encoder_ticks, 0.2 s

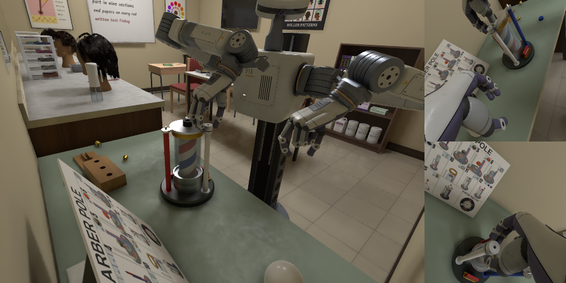R joints 115 4 -97 96 79 -93 106, 509 76 247, 1 -1 -100, 96 -28 1, 30, tips 15 24 124, 23 70 126, 6 69 125, -10 41 61, -22 39 55. L joints 110 87 -94 123 108 -67 -14, 422 302 225, -1 0 -100, -64 77 0, 41, tips 14 -19 125, 24 -74 125, 6 -74 125, -10 -41 66, -21 -39 60. Torso joints 575. Base. Camera 932 446 470, -69 -58 -44, -66 75 5
3356,2088,939,3138,2941,990,3258,30,15,24,124,23,70,126,6,69,125,-10,41,61,-22,39,55,3298,3035,977,3445,3279,1288,1891,41,14,-19,125,24,-74,125,6,-74,125,-10,-41,66,-21,-39,60,575,0,0,2048

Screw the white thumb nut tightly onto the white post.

3318,2191,974,3213,2895,1153,2965,29,15,25,124,24,69,126,7,69,125,-10,40,66,-22,39,56,3298,3035,977,3445,3279,1287,1891,41,14,-19,125,24,-75,125,6,-74,125,-10,-41,65,-21,-39,60,575,0,0,2048
